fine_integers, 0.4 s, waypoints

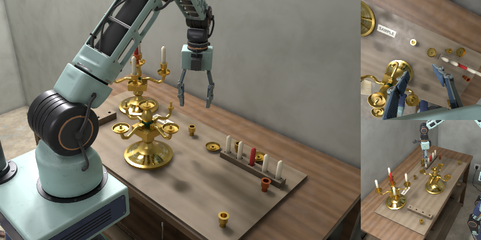R 568 131 1016, -1 0 -100, 62 -78 -1, 74. Base. Camera -275 -616 1613, 62 60 -51, 70 -71 1
56827,13118,101582,-29636,-10346,127,7434,0,0,0

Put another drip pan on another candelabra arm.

62695,9313,89807,-29072,-11847,-97,7435,-23,8,0
